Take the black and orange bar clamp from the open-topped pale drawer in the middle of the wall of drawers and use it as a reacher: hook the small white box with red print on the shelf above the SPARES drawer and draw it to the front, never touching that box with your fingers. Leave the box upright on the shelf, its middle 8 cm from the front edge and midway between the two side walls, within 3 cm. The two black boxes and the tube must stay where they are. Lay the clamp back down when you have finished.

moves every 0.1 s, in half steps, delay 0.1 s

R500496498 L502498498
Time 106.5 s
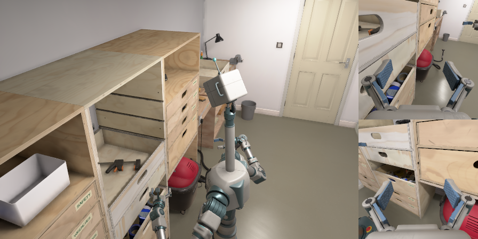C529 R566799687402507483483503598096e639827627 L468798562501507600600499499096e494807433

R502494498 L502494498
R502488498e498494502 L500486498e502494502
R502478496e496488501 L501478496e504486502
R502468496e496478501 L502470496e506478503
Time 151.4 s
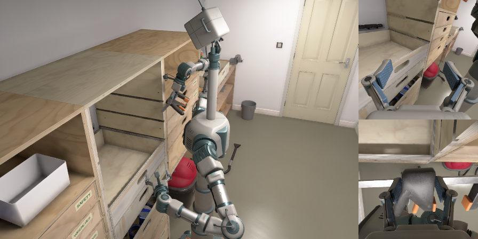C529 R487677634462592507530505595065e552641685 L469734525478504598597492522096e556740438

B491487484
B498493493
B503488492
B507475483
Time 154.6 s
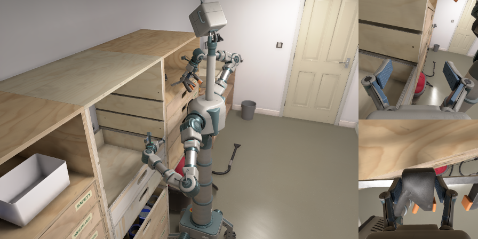C529 R505674723454586521553507585065e596649748 L459735613512503599599491488096e512740506

R455478597507486525500
R455476597507486527500
R456476595507488527500
R456476593505488527500
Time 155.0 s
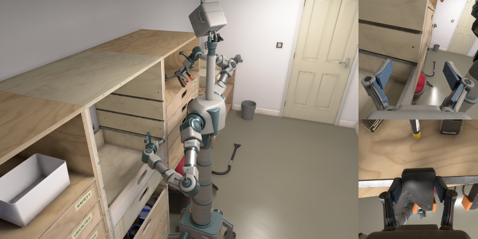C529 R494671744436575519541513590065e593665761 L459735613512503599599491488096e512740507

R456476591505488527500
R458474591505490527500
R458474591503490527500
R456474591503490527500
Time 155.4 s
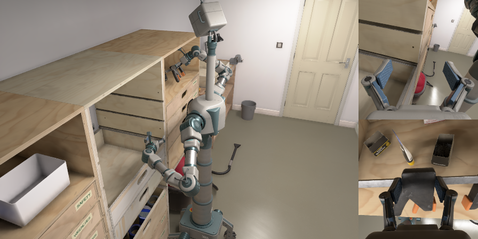C529 R484667765422561513530517594065e588682769 L459735614512503599599491488096e512740507

R456474589501490526500
R456472589500490528500
R457472587500490528500
R457472585498490528500
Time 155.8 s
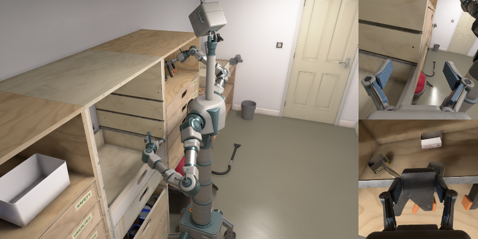C529 R473664786411544505517523596065e585687772 L459735614512503599599491488096e512740507

R453470583499492526500
R445470570501496524500
R435470552503498523500
R424474529503502521500
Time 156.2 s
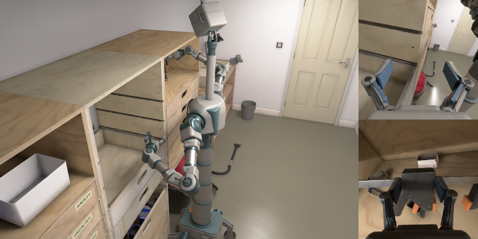C529 R461661804404528499507526596065e580678771 L459735614512503599599491488096e512740507

R416476510504504519500
R408476494506506517500
R405478486508506517500
R408480478506506515500
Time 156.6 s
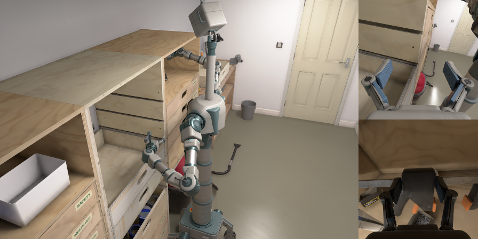C529 R439658808401515503506523597065e563669771 L459735614512503599599491488096e513740507

R413482473505504511500
R422484466505502509500
R428488461505498507500
R437490454503496504500
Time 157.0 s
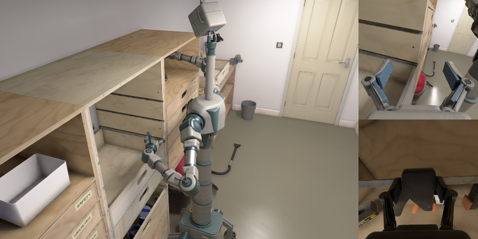C529 R421657802401509505506520598065e549666770 L459735614512503599599491488096e513740507

R444490449504496502500
R447492445504494501500
R447492443502494498500
R449494445502494498500
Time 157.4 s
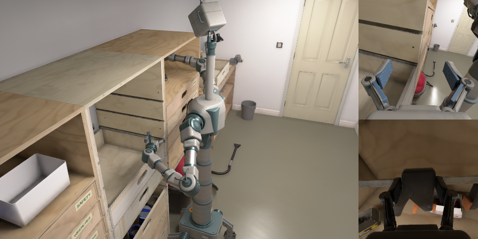C529 R410658794400510501503518598065e541665768 L459735614512503599599491488096e513740507

R452494450504494501500
R461496459502496500500
R470496466502496500500
R483494476
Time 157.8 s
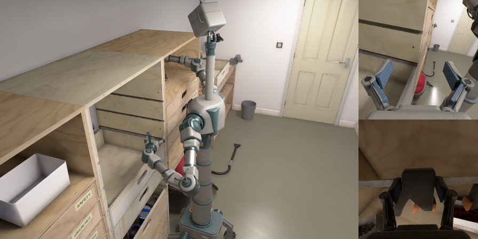C529 R399658785401511498500517599065e531663764 L459735614512503599599491488096e513740507

R492492483
R499492492
hold
hold
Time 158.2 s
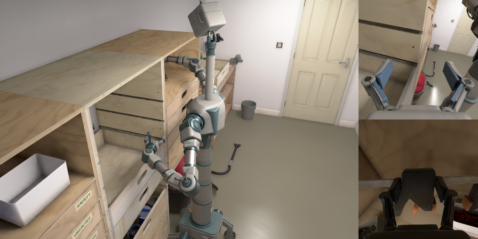C529 R396658782401511497499516599065e528663763 L459735613512503599599491488096e513740507

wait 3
R507490493
R509490493
hold
R504492497502498502500
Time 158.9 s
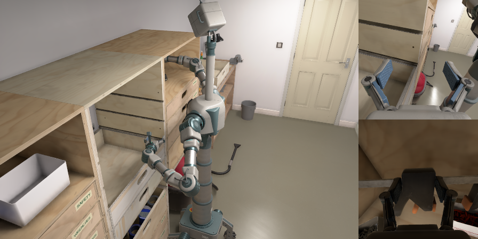C529 R397658782401511497499516599065e528662763 L459735614512503599599491488096e513740507

hold
hold
R506496499500502500500
R506496501
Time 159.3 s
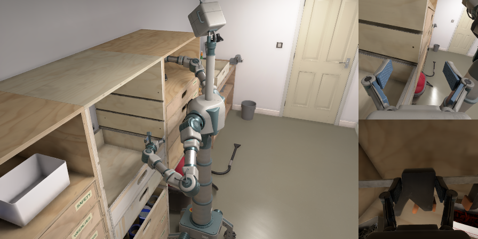C529 R397658782401511496498516599065e528663763 L459735614512503599599491488096e513740507

R508496503498502500500
R507500507496504498500
R507504509494504497500
R507508507492502499500
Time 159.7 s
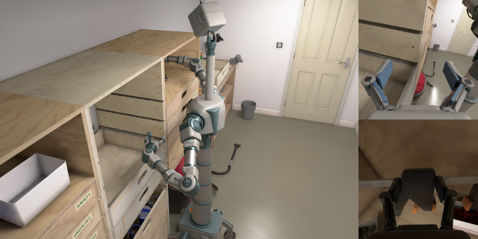C529 R397659784401513498500518598065e528662763 L459735614512503599599491488096e513740507

R507510505490500501500
R508512501488500500500
R510510503490500501500
R511508505492500501500
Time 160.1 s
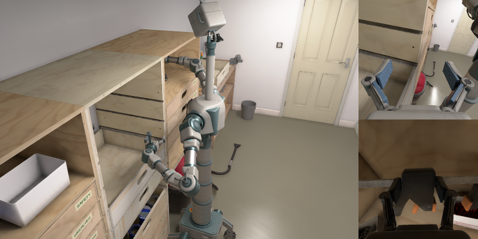C529 R398663786401514498502527596065e529664764 L459735614512503599599491488096e513740507

R515504512494500501500
R520500521496502501500
R524496531498504502500
R529492538498506502500
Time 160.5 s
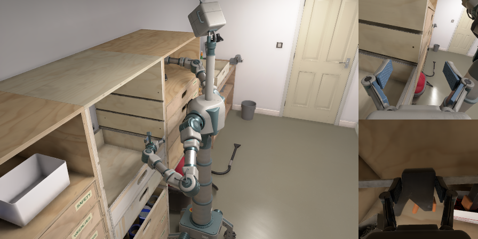C529 R401665790401513498502531595065e531666766 L459735614512503599599491488096e513740507

R534490547496508501500
R539488555496512499500
R541488560496512499500
R541486560496512501500
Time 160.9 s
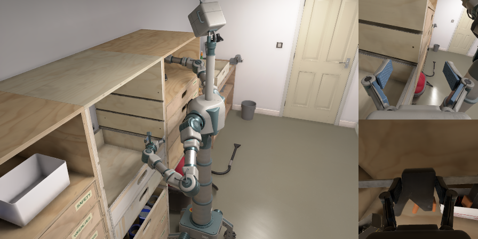C529 R407665800401514503508534594065e534667767 L459735614512503599599491488096e513740507

R541488556494512501500
R544486554494512501500
R551488545496510501500
R558488532
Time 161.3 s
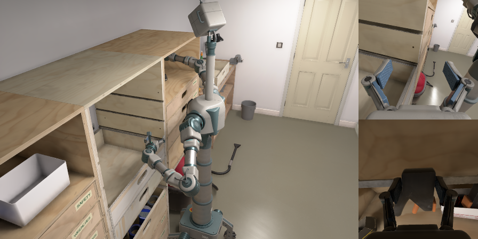C529 R415664813402514511516539591065e538667768 L459735614512503599599491488096e513740507

R568488517498500502500
R576488506496494501500e555518515
R581488498498492500500e561522514
R583488496498492500500
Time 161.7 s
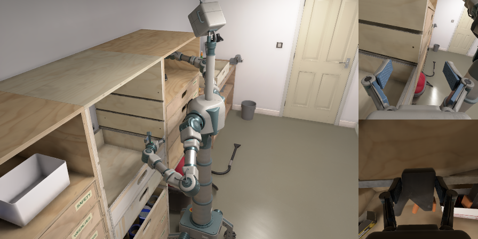C529 R431663819402514511516541590065e554670772 L459735614512503599599491488096e513740507

R581490494498492500500
R581490494498492500500
R581488494498492500500
R581490494498490500500
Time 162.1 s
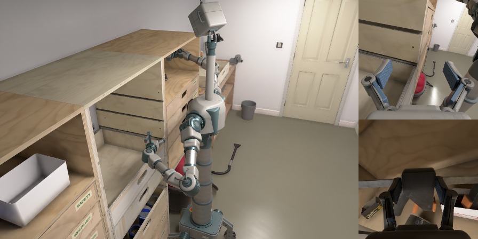C529 R447663820401515506512543590065e565674773 L459735614512503599599491488096e513740507

R580490488500488500500
R577492482500488500500
R574494471502486498500
R571496463506482497500
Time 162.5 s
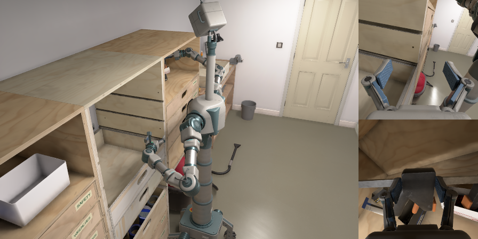C529 R466662818401517497504544590065e578685773 L459735614512503599599491488096e513740507

R568496456508480497500
R569498452508478497500
R567500450508478497500
R567500452510478497500
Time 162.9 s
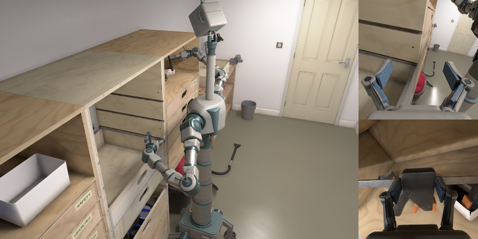C529 R479663811403520485494540592065e582694773 L459735614512503599599491488096e513740507

R569500452510478497500
R569500452508478497500
R562500453508480499500e506530497
R556500459508482499500e506522497
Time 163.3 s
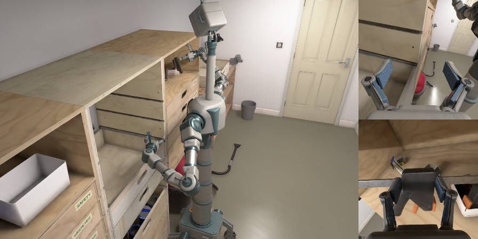C529 R493665803407523472481534592065e583705773 L459735614512503599599491488096e512740507

R542498469506486499500
R527496477504492499500
R514494486
R505494491502498500500
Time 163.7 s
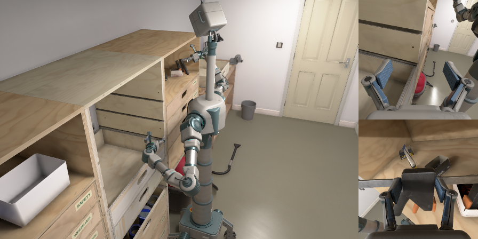C529 R502666797410526464472530591065e584709773 L459735614512503599599491488096e512740507

hold
hold
hold
hold
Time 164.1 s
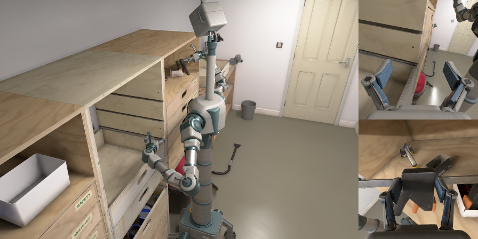C529 R502666796411526463471530591065e584709773 L459735614512503599599491488096e512740507

hold
R501494492
hold
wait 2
R505492489
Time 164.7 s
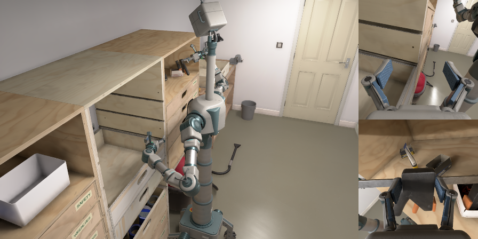C529 R502666796411526463471530591065e584709773 L459735614512503599599491488096e512740507

R508494481500498500500
R516494470502496500500
R524496457504496502500
R527498445506496503500
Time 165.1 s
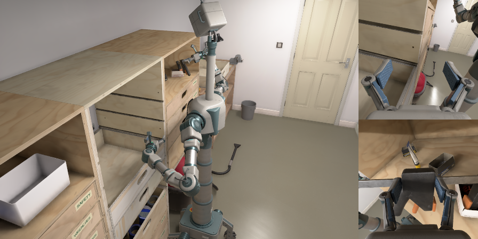C529 R504666792411527462470529591065e584711772 L459735614512503599599491488096e512740507

R528498439506494501500
R522498434506492501500
R515500431508492501500
R505500428508492501500
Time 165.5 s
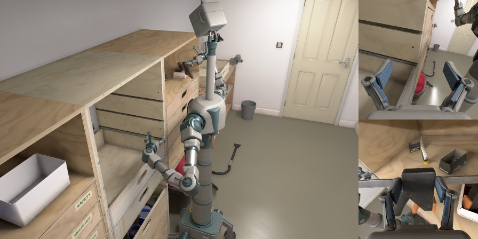C529 R509667778413528460466524591065e583720771 L459735614512503599599491488096e512740507

R499500425508492501500
R498502423508492503500
R498502423508492503500
R495504425508488501500
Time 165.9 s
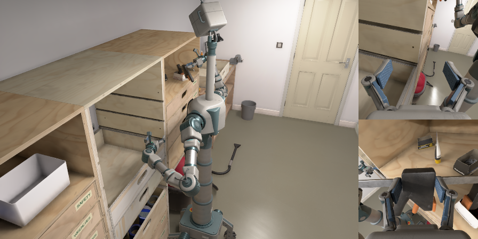C529 R508669762415530457461519590065e583725770 L459735614512503599599491488096e512740507

R495502427510486501500
R493502429510486503500
R493504431508484503500
R493504431508484501500
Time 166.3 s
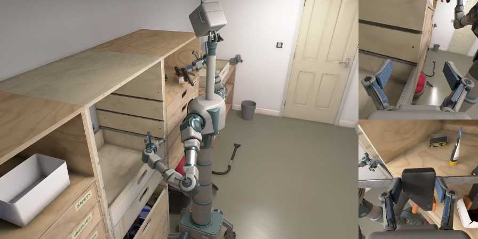C529 R507670747419532450452512587065e582725770 L459735614512503599599491488096e512740507

R494502433508484501500e504492502
R494502437506484503500e506492501
R495502447506486503500
R497498463504492502500
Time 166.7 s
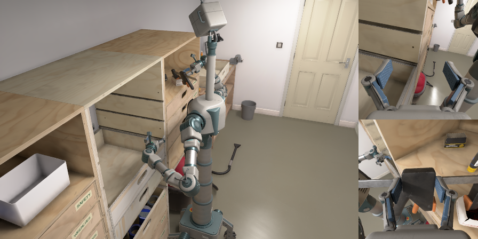C529 R505672735424534444443508582065e582724770 L459735614512503599599491488096e512740507

R499496476502494502500
hold
R503496494
hold
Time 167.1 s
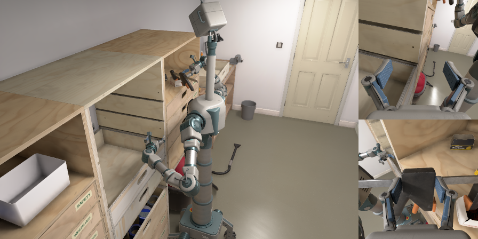C529 R505672731426534442440506580065e582723771 L459735614512503599599491488096e512740507

hold
R502494496
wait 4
R504494501
R506494503
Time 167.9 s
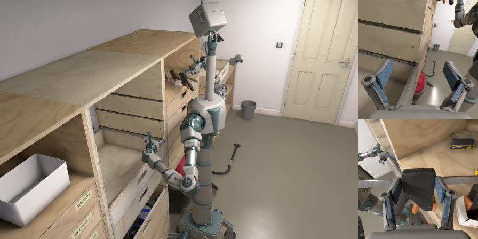C529 R505672731426534442440506580065e582723770 L459735614512503599599491488096e512740507

R507494505
R509492509
R509488511
R507482511
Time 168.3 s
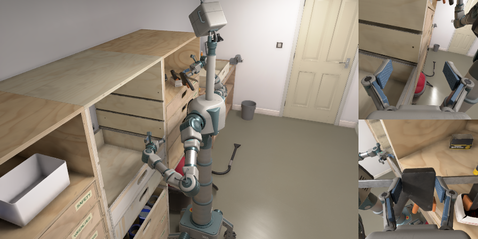C529 R506672733426534442440506580065e582724770 L459735614512503599599491488096e512740507

R501474506
R496466499
R493460493502502500500
R489456489
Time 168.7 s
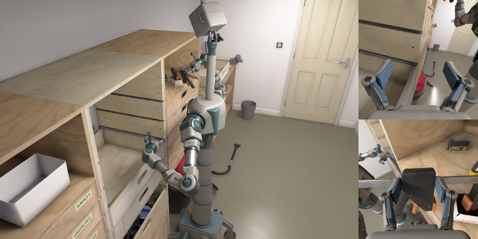C529 R506668736426534442440506580065e582719771 L459735614512503599599491488096e512740507

R487460478504502497500
R486470466509502489500
R486482452514504482500
R485494442517508478500
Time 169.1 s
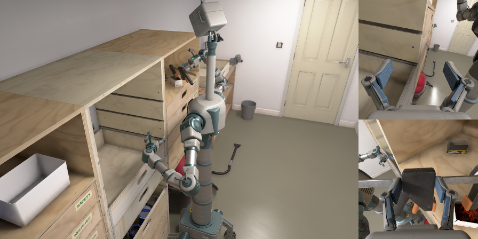C529 R502661732427540444441506581065e584705773 L459735614512503599599491488096e512740507

R484502435519508474500
R484504433522508473500
R486504434520508470500
R490506436518512472500
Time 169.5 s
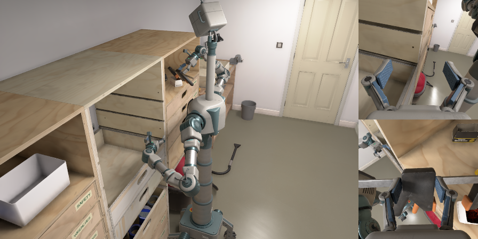C529 R498662719435561455447506585065e585682771 L459735614512503599599491488096e512740507

R493512445515520476500
R500520454511528479500e492428467
R507528465508536483500
R511536473506542487500
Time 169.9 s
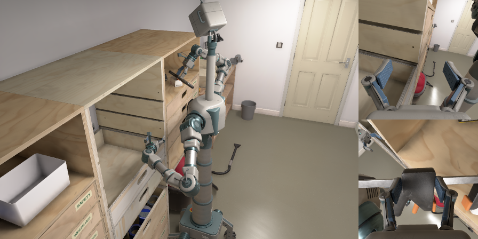C529 R496667706444579474466506594065e584659761 L459735613512503599599491488096e512740506

R515538478503548488500
R517538478501548490500
R517538478501548490500
R515538478500548488500
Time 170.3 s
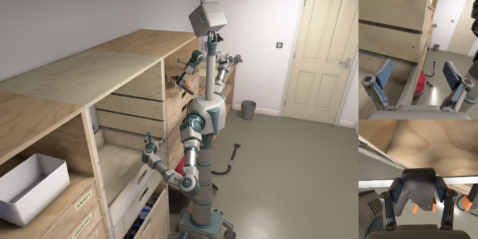C529 R498677701446584496502506600065e587648752 L459735613512503599599491488096e512740507

R515532480499544490500
R512526483499536492500e496456453
R509518489499524494500
R507508493499514496500
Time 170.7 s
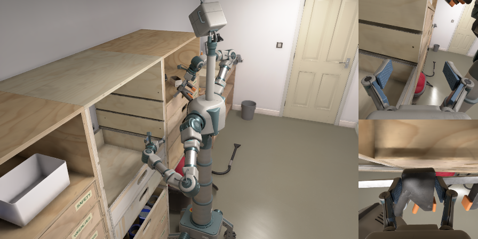C529 R501685697453588511533506594065e587638742 L459735613512503599599491488096e512740506

hold
R506496501500502500500
hold
R506494501500500498500
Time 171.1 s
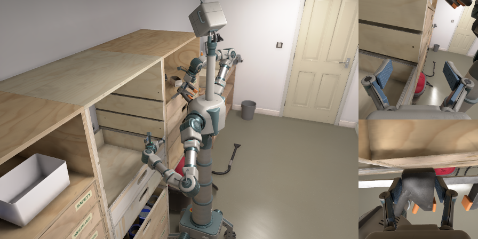C529 R501686696454588513537506593065e587637740 L459735613512503599599491488096e512740507

R504494501
hold
B498506504
B496517512
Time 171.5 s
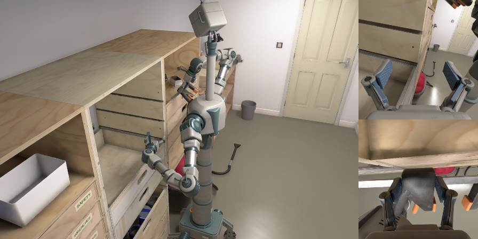C529 R501686696455588513537506593065e586636740 L459735613512503599599491488096e513740506

B492530521
B489541528
B487550534
R498490469504500499500 B485557539
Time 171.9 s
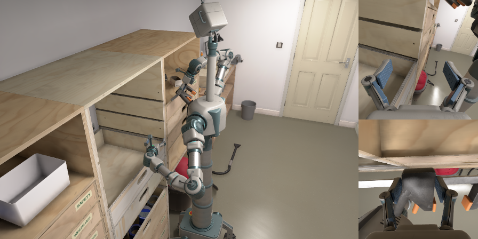C529 R496686682454588508531507595065e575634724 L460734596505504600600492495096e523741487

B483561541
B482561543
B483559542
B484555540
